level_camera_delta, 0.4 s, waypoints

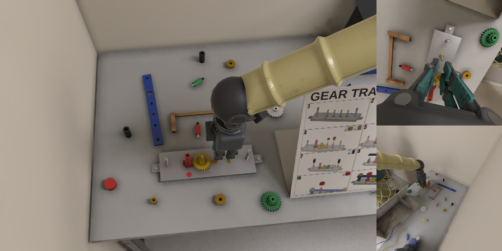R 74 744 323, 0 100 1, 9 1 -100, 14. Camera 829, -2 89 46, 100 2 0

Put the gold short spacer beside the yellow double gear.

R500503500500500500493
